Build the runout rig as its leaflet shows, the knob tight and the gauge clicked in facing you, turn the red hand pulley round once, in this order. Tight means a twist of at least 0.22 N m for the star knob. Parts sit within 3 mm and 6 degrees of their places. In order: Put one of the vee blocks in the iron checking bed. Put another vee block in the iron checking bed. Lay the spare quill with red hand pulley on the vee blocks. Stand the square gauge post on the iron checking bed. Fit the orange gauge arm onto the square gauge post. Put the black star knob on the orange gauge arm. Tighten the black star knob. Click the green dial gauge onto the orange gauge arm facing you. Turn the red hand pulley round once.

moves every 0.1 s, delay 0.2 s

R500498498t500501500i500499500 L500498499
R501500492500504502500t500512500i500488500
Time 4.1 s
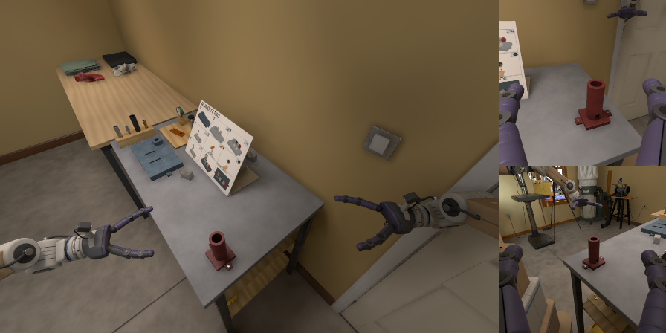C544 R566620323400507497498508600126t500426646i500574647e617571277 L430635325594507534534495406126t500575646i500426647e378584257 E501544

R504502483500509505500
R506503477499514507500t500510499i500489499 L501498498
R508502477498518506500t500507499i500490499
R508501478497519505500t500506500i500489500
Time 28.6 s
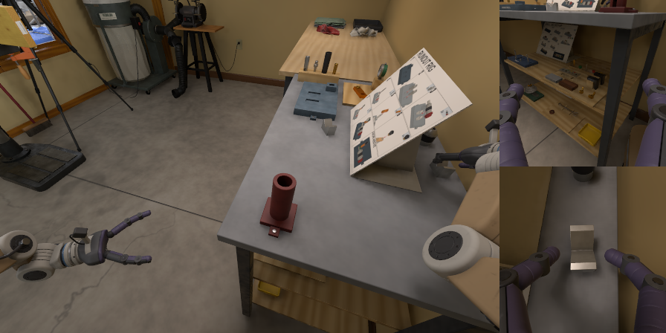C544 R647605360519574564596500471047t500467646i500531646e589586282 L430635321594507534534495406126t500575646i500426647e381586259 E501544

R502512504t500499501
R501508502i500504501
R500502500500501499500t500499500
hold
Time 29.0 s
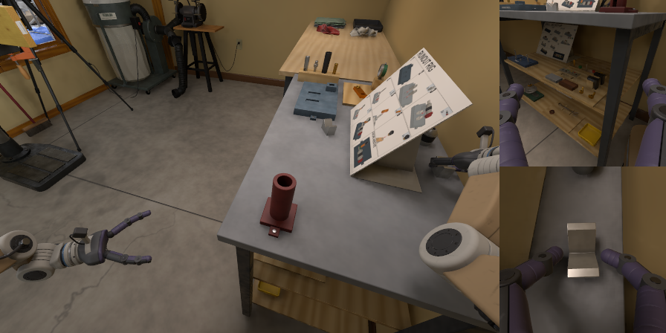C544 R647610362519574564596500471042t500470646i500529646e588586283 L430635321594507534534495406126t500575646i500426647e381586259 E501544

R500498499500500500500t500506499i500496500
hold
Ri500495500
Rt500505500i500496500
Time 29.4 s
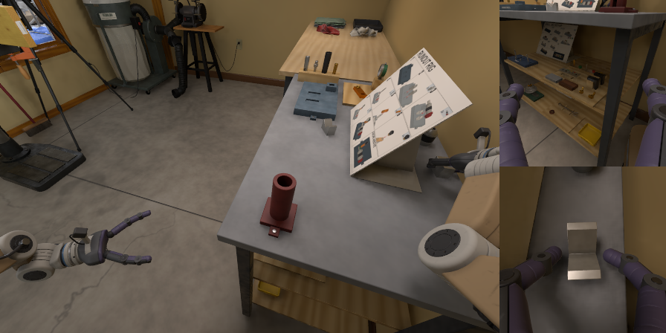C544 R647611363520574564596500471043t500470646i500530646e587586283 L430635321594507534534495406126t500575646i500426647e381586259 E501544

Ri500496500
Rt500504500i500496500
Rt500499500i500496500
Rt500499500i500496500
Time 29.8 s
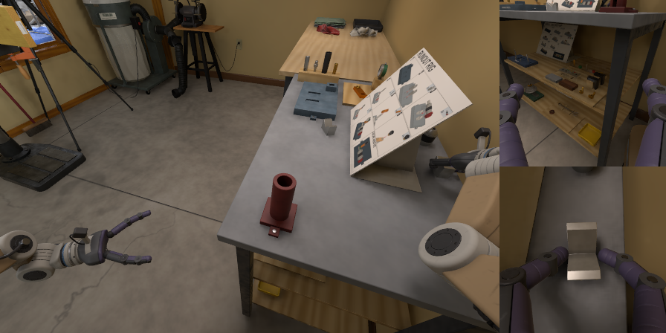C544 R647611363520574564596500471031t500477646i500524646e587586283 L430635321594507534534495406126t500575646i500426647e381586259 E501544

Ri500499500
Rt500511497i500486495
Rt500522492i500471487
Rt500529486i500461478
hold
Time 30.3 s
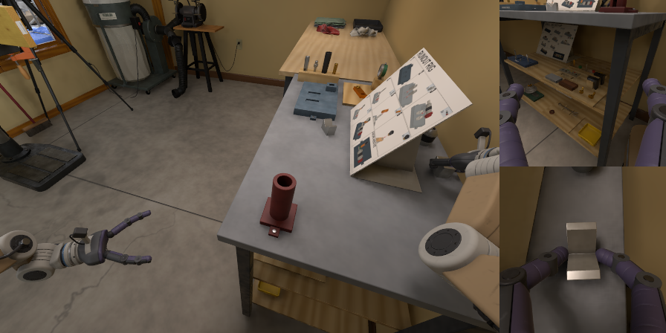C544 R647611363520574564596500471027t500477646i500521646e587586283 L430635321594507534534495406126t500575646i500426647e381586259 E501544

Rt500528486i500461478
Rt500527487
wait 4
R501498498
hold
hold
hold
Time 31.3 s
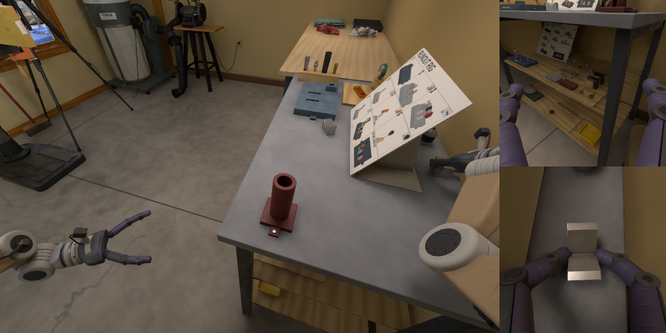C544 R647611363520574564596500471023t500480645i500520646e587586283 L430635321594507534534495406126t500575646i500426647e381586259 E501544

R500496499 L501497499
R500491499e501493500 L501492499e502494502
R500484499e501484501 L501485499e502486503
R500476499e500476501 L500477498e502479503
R500471498e501474502 L501473498e501478501
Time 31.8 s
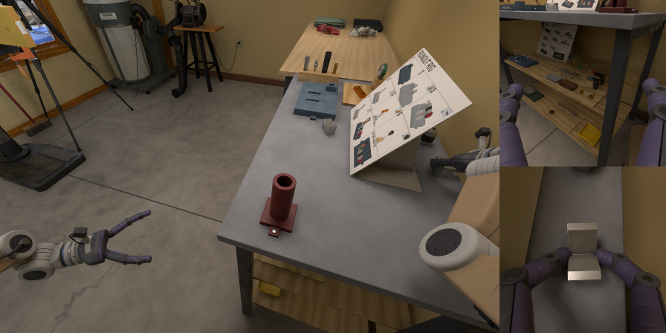C545 R647611363520575564596500471023t500480645i500520646e587586282 L430634321594507534534495406126t500575646i500426647e381586259 E501544

R500469499e501473502 L501471499e500477500
R500470499e501474501 L501472499e500477500
R499476499e500475501 L500477498e502477503
R500475498e500475501 L500476498e502477503
